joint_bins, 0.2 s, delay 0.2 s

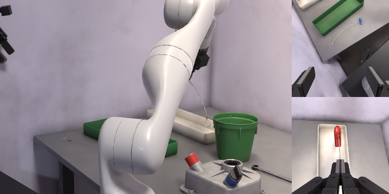R joints 28 60 -4 26 -16 63 54, 745 150 199, 28 51 -81, 95 -24 18, 0. L joints -83 -26 6 127 -28 96 133, 202 369 291, 49 -28 -82, -66 -74 -14, 85. Camera -448 -907 488, 67 71 -23, 73 -69 1

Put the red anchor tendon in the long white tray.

130 135 127 132 128 116 130 0 128 128 128 128 128 128 128 255
